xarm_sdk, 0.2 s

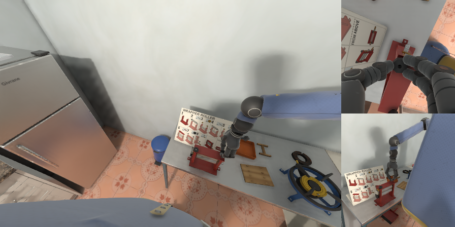R 577 -144 215, 0 1 -100, -95 -31 0, 17, tips 0 -20 176, 15 19 177, -15 20 178. Camera 133 26 879, 66 28 -70, 38 -92 0
arm.set_servo_cartesian([577.4, -144.2, 215.1, -179.8, 0.8, -71.9])
arm.set_gripper_position(93)
arm.move_thumb(0.0, -19.8, 175.6)
arm.move_index(15.2, 18.6, 177.1)
arm.move_middle(-15.2, 20.1, 177.5)

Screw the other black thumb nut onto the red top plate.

arm.set_servo_cartesian([576.7, -146.2, 213.9, -180.1, 0.2, -95.4])
arm.set_gripper_position(11)
arm.move_thumb(0.0, 10.8, 159.8)
arm.move_index(15.2, -4.4, 166.9)
arm.move_middle(-15.2, -4.9, 167.3)
